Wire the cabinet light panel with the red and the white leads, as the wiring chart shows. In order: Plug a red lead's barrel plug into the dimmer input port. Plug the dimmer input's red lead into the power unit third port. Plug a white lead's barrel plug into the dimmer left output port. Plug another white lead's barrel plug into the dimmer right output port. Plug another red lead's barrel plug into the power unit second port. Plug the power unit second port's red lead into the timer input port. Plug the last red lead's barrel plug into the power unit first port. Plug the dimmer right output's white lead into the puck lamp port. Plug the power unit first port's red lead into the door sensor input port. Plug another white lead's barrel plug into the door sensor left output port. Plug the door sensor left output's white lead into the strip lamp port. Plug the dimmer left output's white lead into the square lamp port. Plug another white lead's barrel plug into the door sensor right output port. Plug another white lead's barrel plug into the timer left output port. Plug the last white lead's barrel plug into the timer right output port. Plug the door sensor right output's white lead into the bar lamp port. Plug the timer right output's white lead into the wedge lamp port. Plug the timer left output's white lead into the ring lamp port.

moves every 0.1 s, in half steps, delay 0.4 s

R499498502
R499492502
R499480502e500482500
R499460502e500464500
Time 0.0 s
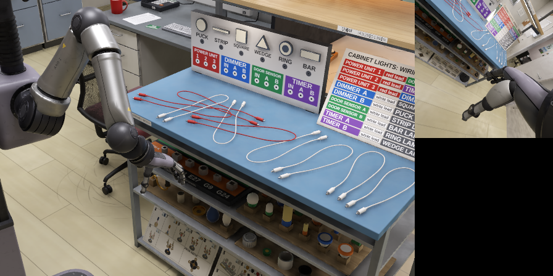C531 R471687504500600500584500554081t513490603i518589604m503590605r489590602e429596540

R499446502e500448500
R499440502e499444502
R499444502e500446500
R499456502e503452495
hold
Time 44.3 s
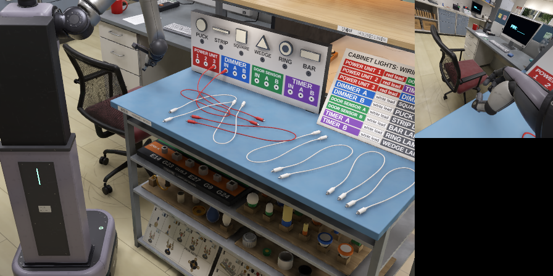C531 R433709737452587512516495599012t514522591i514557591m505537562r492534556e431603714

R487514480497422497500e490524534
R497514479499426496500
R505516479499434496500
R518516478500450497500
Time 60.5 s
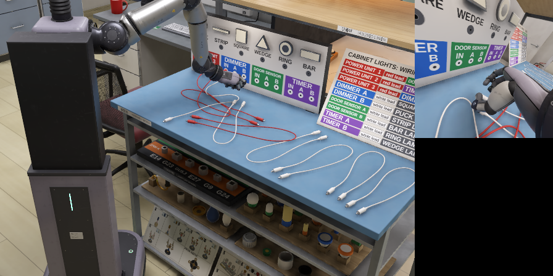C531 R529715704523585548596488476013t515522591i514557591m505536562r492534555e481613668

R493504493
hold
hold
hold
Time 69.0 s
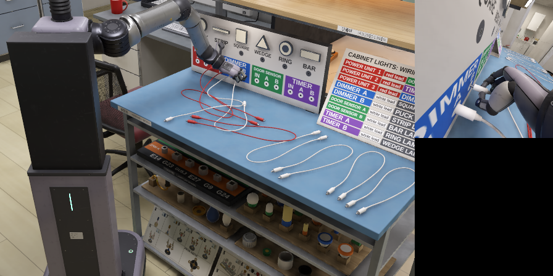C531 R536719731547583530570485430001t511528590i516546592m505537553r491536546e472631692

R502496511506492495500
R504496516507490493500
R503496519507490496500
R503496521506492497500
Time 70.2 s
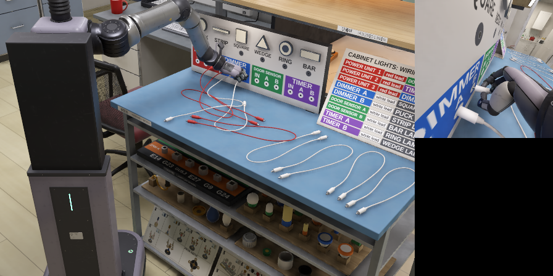C531 R537719732548580536573486433000t507530589i515546592m505537553r491536546e472632692

R493498507
hold
hold
hold
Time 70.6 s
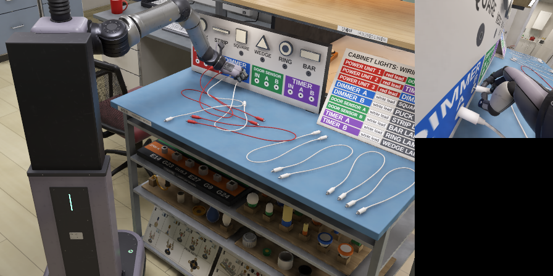C531 R537718732549579537573486433000t507530588i515547592m505537553r491536546e472632692

hold
R494496511501500499500
R491496517503502497500
R489498521504504496500
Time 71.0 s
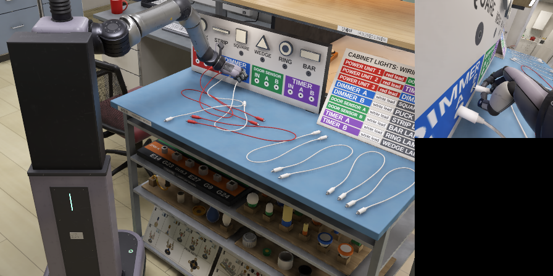C531 R537719732548579537573486433000t508530589i515547592m505537553r491536546e472631692

R490498525504502496500
R495496527504494496500
R497496530503490497500
R500496533
R501496534
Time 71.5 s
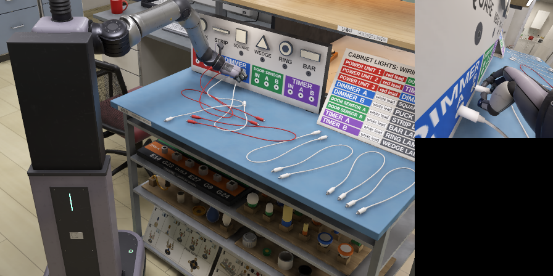C531 R537719732550578537571486431000t508530589i515547592m505537553r491536546e472631693

R503496535
R501496534
hold
R502496531
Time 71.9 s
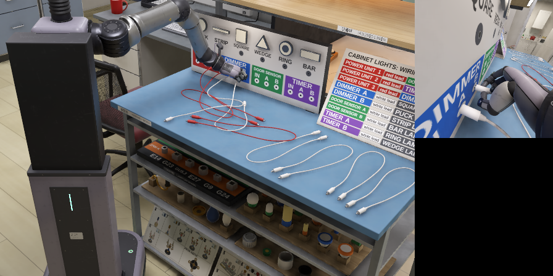C531 R537718734551577539573486433000t509531589i515548593m505537553r491536546e472632693

R498502507500500500500
hold
R498502507
hold
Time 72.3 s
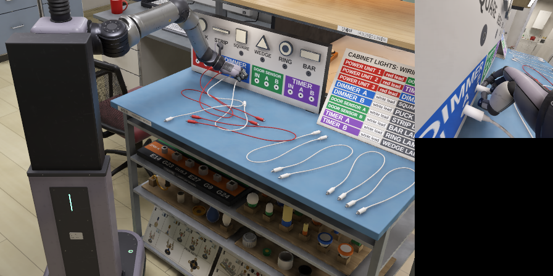C531 R537719734551577539573486433000t508531588i515548593m505537553r491536546e471633694

R498502510
hold
hold
R498502507
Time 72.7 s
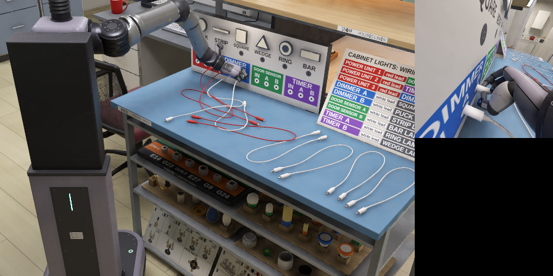C531 R537719734551577538572486432000t509531588i515548593m505537553r491536546e471633694

R496502504
R496502501
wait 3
R499498501500500500500
hold
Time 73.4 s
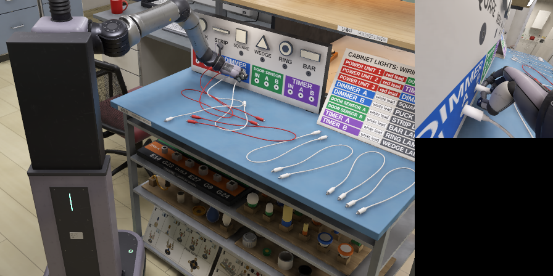C531 R537719734551577539572486433000t509530589i515548593m505537553r491536546e472632693

hold
hold
R497498500
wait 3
Rt507520488i505478483r500500501
Rt507516491i504482487m500500501r500499502
Rt505505498i501495495m500500505r500498505
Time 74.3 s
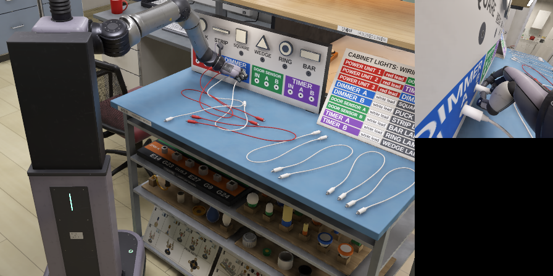C531 R537719734551577538572486433000t510530589i515548593m505537553r491536546e472632693

Rt504494501i499507499m500499507r500499505
Rt504492502i499509499m500500505r500498506
Rt504491502i499509499r500500506
Rt502494501m500500502r500499507
R500500500i500502500m500500504r500500506
R500498500t501497500
R493488490i500499500
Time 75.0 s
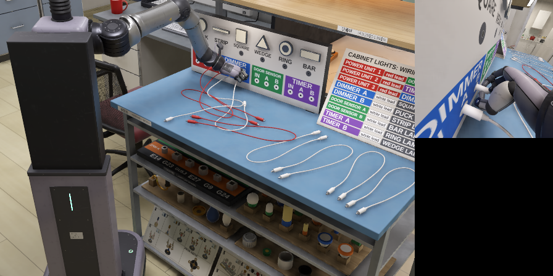C531 R537719734551577538573486433006t513526590i515553591m505537558r491534551e472632693

R486474473i500499500r500501501
R487462444499510501500t500498500m500500501
R491456419498524504500t499500500r500500498
R501462398500544508500t499501500r500500497
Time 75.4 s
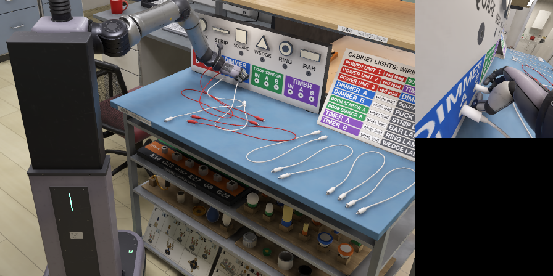C531 R537719734551577538573486433013t515522590i514558591m505537561r491533557e472632693

R512472389500560511500i500501500
R520484386499572514500
R524494388501576516500
R527504391501578516500m500500499
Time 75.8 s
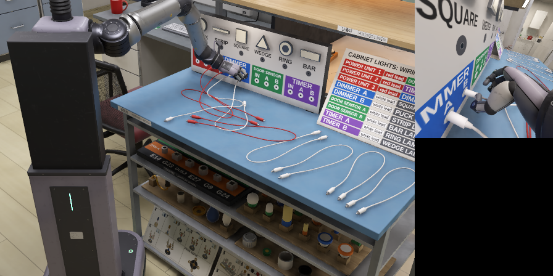C531 R536714727552578536570486430014t515520590i514557591m505537563r491534558e473624689

R526510392504580516500
R526516392505580514500
R521522393508578512500
R517526397509574510500
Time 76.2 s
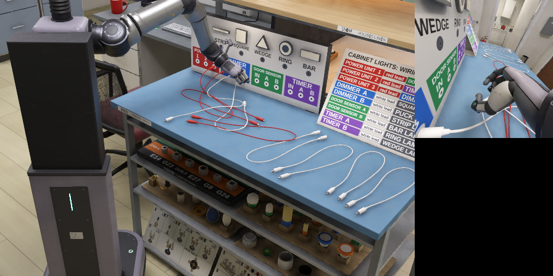C531 R539711708556581517541491409014t514521591i514558591m505537563r491534556e478622682

R509528407508566509500
R500528418507554507500
R491528432505542506500
R485524448504526502500
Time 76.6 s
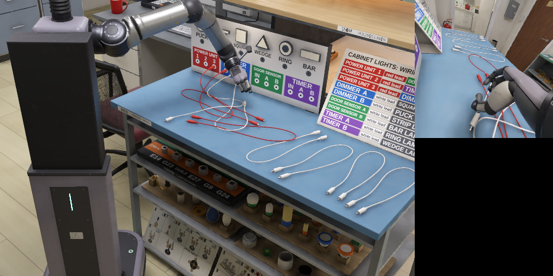C531 R543713690551586495498495400014t514521591i514558591m505537562r491534556e484628675

R484520465503514500500
R487512480
hold
hold
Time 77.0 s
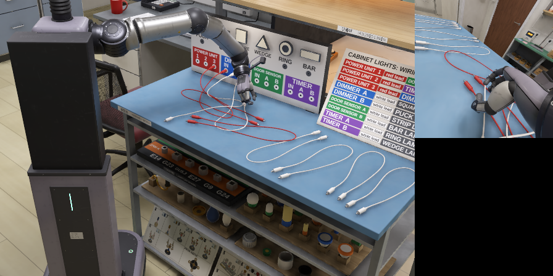C531 R544718675543589483466499406014t514521591i514558591m505537562r491534556e488635668

hold
hold
R512506495500496500500
R524516491500490500500
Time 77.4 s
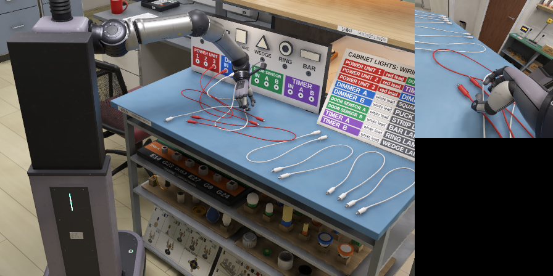C531 R542721671542589481460500408014t514521591i514558591m505537562r491534556e489636666

R536530486500486500500
R539540486500484500500
R530542488
R520540492
R509532495
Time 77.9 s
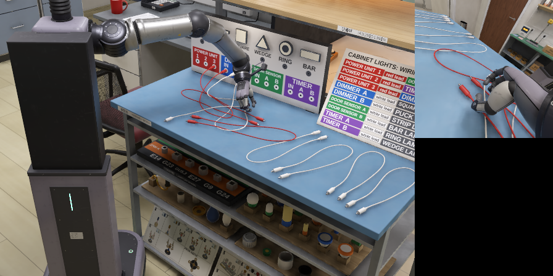C531 R544722670542589482462499408014t514521591i514558591m505537562r491534556e489637666

R503522497t500504500i500496500
R499512499t500505500i500495500
hold
Ri500495500
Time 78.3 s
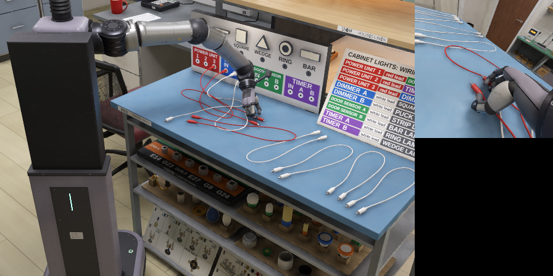C531 R549729668543589485468499405014t514521591i514558591m505537562r491534556e488644668

Ri501495500
Rt500501500
Rt500502500i501495500
Rt500503498i501496498
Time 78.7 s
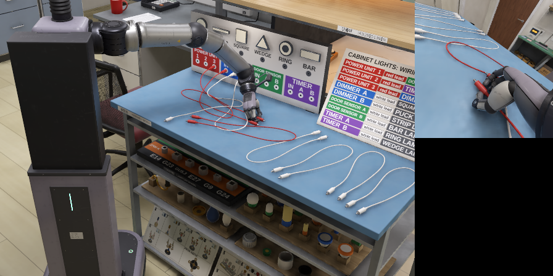C531 R550732668543589485468499405008t515525591i515554591m505537562r491534556e487648670

Rt501512494i502488493m500500498r500500498
Rt502520489i504482487m500500497
R497496500t502516492i503485491r500500497
R500486503t502510496i502489494m500500497
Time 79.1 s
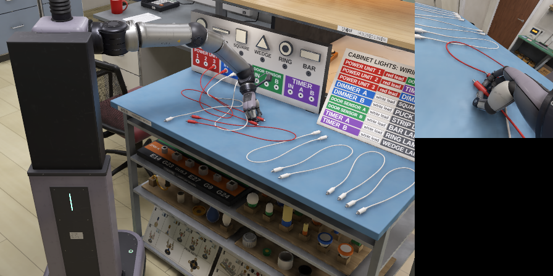C531 R550732668543589485468500405005t515526591i515550592m505537562r491534556e487648670

R501476507t502508497i502491496r500500498
R502458517m500500497r500500498
R499442528500498500500i502491495r500500498
R493430545500488500500
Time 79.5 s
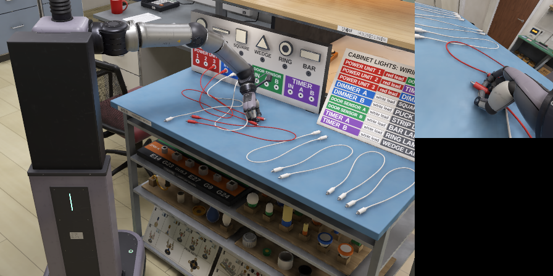C531 R550733668543589485468499405001t514529589i515548591m505537559r491534554e487648670

R481424559499476501500m500500498r500500498e502436490
R464424576496460501500e494420497
R448424591493444501500t502509496i500490494m500500498r500501498
R435430601492434500500t502510495i501489493m500501498r500501498
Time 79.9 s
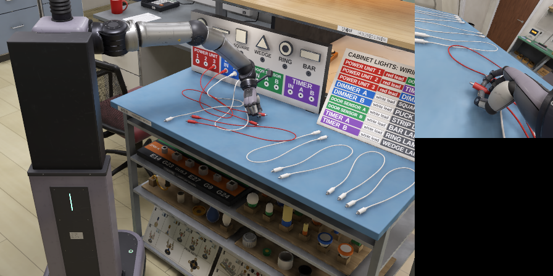C531 R551727671543589485468500405001t514529590i517548592m505537556r492534551e488645669

R426440606492428500500t503512494i502487492
R419454607493428498500t503514492i503486490r500501499
R413464610493426498500t503516491i504484489r500501499
R409474614492426497500t503518489i504483487
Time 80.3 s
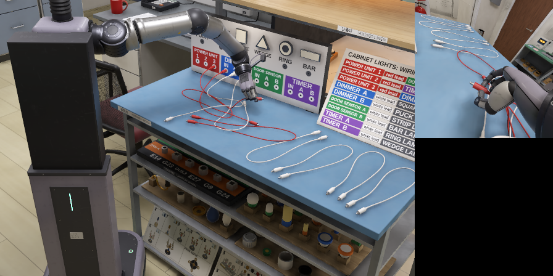C531 R547716682544589492487498401001t514529590i516548592m505537555r491534549e487632668

R405480618492428497500t503519488i504481486
R399490620493430495500t504519488
R397496622494434497500
R397504622496444498500
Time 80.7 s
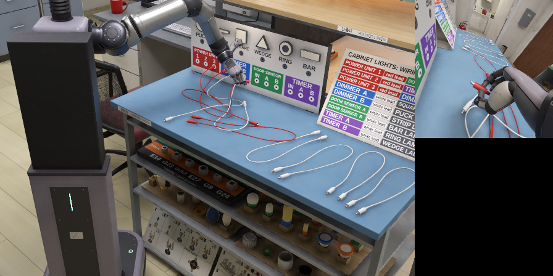C531 R534707700545589506528493404001t514529589i516548592m505538553r491536547e482619673

R397510622497456497500t503516490i503484488m500500499
R397518622499470499500t502512494i502487492r500501499
R400526622t502507497i502491495
R409534614t502508496
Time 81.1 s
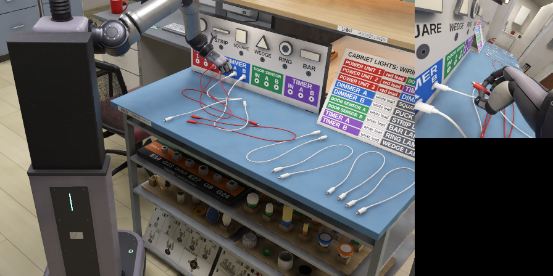C531 R519705720542588520563488423001t514529589i516547591m505538553r491536547e475614682

R421542603i500491494
R440546583t503511494i499489493
R459546562t504513493i500487491r500500501
R477538540t504516491i503485490
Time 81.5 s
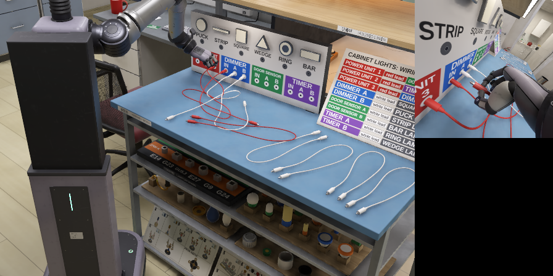C531 R503708741539588527577485437001t514529590i517547592m505538552r491537546e465617694

R489526524
R495516510t503512494i503489493
R498508504t502508496i502492495r500500499
hold
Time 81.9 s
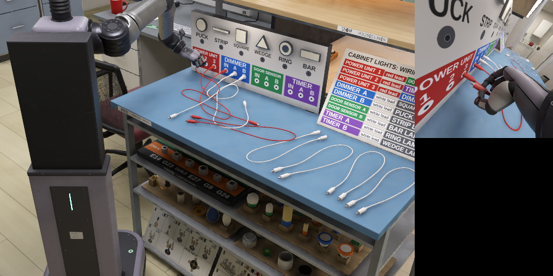C531 R492715756538588527577486438002t514529590i515547591m505538552r491537546e456628705

hold
hold
R508500509
R515502519499502501500
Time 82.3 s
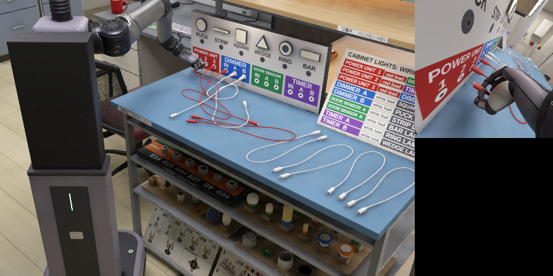C531 R491719759538588527577486438002t514529590i515547591m505538552r491537547e453633707

R516502523
R513500520
R511498515501498499500
R507498510504498496500
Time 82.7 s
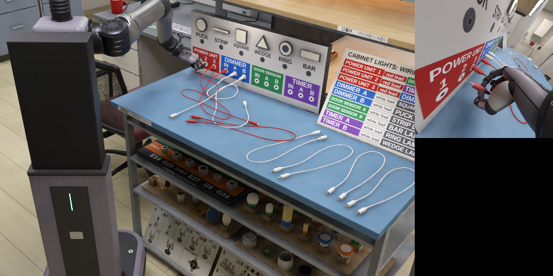C531 R491719760538588527577486438002t514528590i517547591m505538552r491537546e453634707

R504496507506498495500
R503492506506500495500
Rt503511495i501489494r500499501
R500494506t503513494i501487492
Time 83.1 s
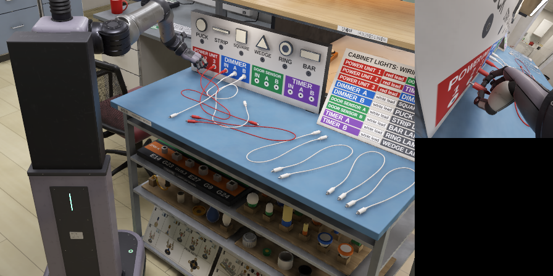C531 R494720763537589526577486438002t514528590i517547591m505538552r491537546e452638708

R498496504501498499500t504515492i503486491
Rt504517490i504484489
Rt504519489i504482488
Rt504519488i504482487
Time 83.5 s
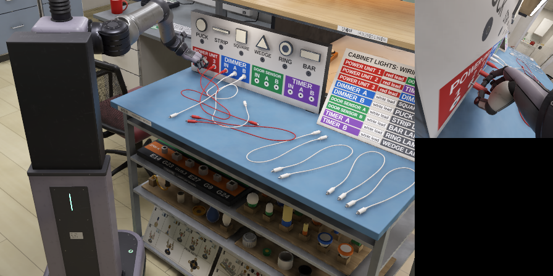C531 R495719764539587529577486438002t514529589i516548591m505538552r491537546e452638708

R501496504503500497500
R503496506506500495500
R502496509510500493500
R504496513513498491500
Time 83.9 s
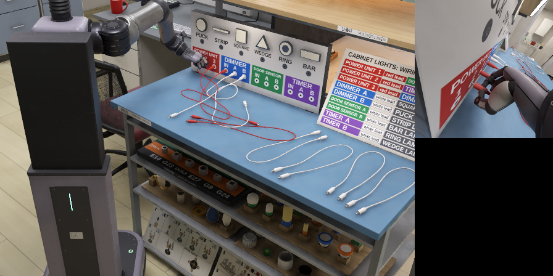C531 R494719764540587530577486438001t514529589i515548591m505538552r491536547e452638708

R505496514513498491500
R506496519
R508496520
R509496522
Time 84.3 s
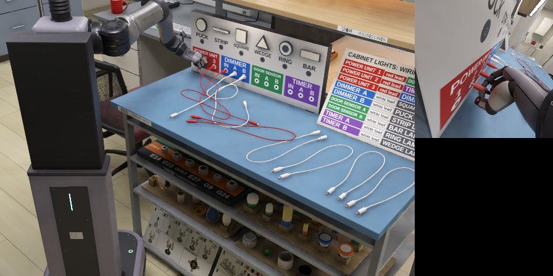C531 R495719764541585532577486438001t513530589i515548592m505538552r491536547e452638708

R509498522t505520488i505479485
R506496519
R506498516
R502498511
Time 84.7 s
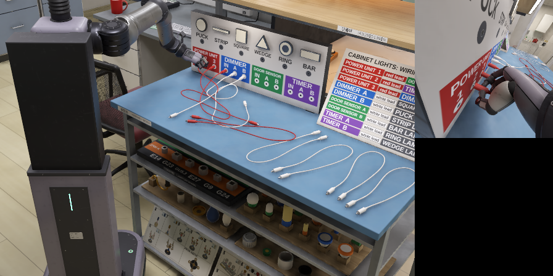C531 R495719766544582537577486437001t513530589i515549592m505538552r491536547e451639709

R501498507
R499498501
R496500498
hold
